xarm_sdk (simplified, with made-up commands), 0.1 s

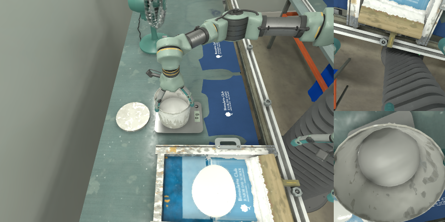R 513 -574 151, 0 0 -100, -100 9 0, 142, tips 0 -82 145, 70 39 146, -71 39 146. L 448 -70 272, 0 0 -100, 0 -100 0, 142, tips 0 82 147, 71 -41 147, -71 -41 147. Camera 830 -204 775, -34 -45 -82, -73 68 -7
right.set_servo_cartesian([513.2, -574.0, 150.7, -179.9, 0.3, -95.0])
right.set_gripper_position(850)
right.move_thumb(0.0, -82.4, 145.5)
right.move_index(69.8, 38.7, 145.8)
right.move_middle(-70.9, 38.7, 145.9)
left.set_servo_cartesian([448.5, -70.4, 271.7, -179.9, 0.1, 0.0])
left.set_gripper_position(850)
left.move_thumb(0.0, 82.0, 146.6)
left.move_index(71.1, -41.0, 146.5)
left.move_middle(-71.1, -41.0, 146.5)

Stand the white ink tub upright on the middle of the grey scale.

right.set_servo_cartesian([512.7, -572.7, 148.7, -179.7, 0.2, -95.0])
right.set_gripper_position(783)
right.move_thumb(-2.0, -49.2, 151.6)
right.move_index(46.8, 17.7, 150.8)
right.move_middle(-37.3, 7.1, 150.8)
left.set_servo_cartesian([448.0, -69.9, 272.0, -179.8, 0.1, 0.0])
